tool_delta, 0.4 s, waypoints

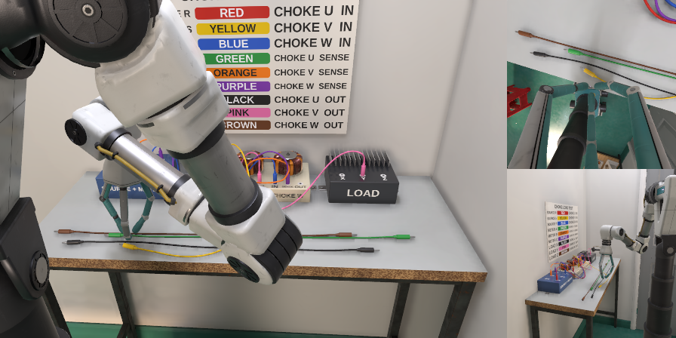R -297 546 690, -14 99 4, 93 14 -33, 14, tips 0 -14 200, 11 7 199, -12 7 199. Base. Camera 616, -2 50 87, 100 3 0

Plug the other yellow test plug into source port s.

R500499500500500500513t500485500i502501500m499501500 B500500500
